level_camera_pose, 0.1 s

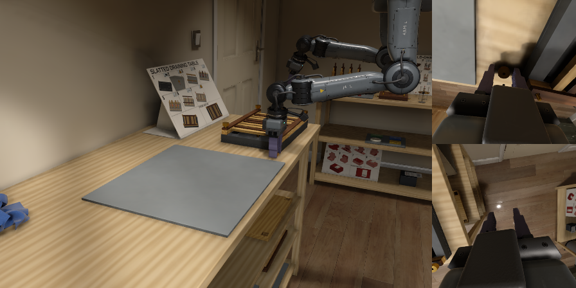R 366 325 1864, -21 94 29, 42 -18 89, 40. L 207 453 1237, 0 100 0, 40 0 92, 40. Base. Camera 469, 0 32 95, 100 0 0
R591581716479594529542482589040 L552613559500600500540500592040 B500500500

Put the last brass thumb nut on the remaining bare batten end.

L552613559500600500540500592000
